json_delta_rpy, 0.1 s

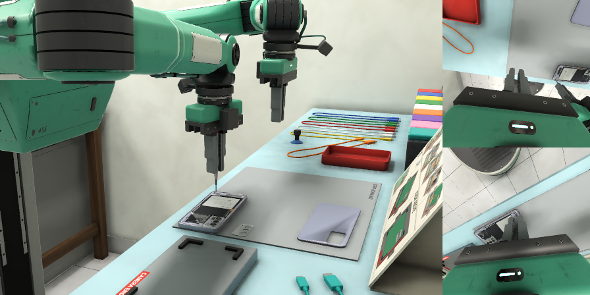R 452 26 62, 1 0 -100, 30 95 1, 8. L 520 199 131, -1 0 -100, -1 -100 0, 8. Base. Camera 807 -786 337, -38 89 -26, 92 39 0

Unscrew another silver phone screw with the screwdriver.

{"right": {"position": {"x": 0.1, "y": 0.0, "z": 0.0}, "rotation": {"roll": 0.0, "pitch": 0.2, "yaw": 12.6}, "grip": 0.00}}
